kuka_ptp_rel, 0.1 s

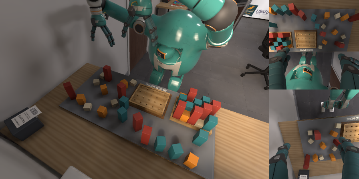R joints 13 106 43 117 -61 106 132, 350 -365 1052, 2 5 -100, -2 100 5, 126, tips 0 -75 146, 12 74 147, -12 74 147. L joints 144 27 -64 66 -67 113 -11, 432 -80 1169, 0 0 -100, 0 -100 0, 126, tips 0 75 145, 12 -74 147, -12 -74 147. Torso joints 397. Base. Camera 900 151 1406, -61 -31 -73, -48 88 2

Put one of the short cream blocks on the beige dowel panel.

R: PTP_REL {A1 5.77, A2 -0.68, A3 -6.34, A4 -0.01, A5 -0.59, A6 -0.33, A7 -0.70}
L: PTP_REL {A1 -0.05, A2 -0.02, A3 -0.02, A4 -0.06, A5 -0.03, A6 -0.01, A7 -0.07}
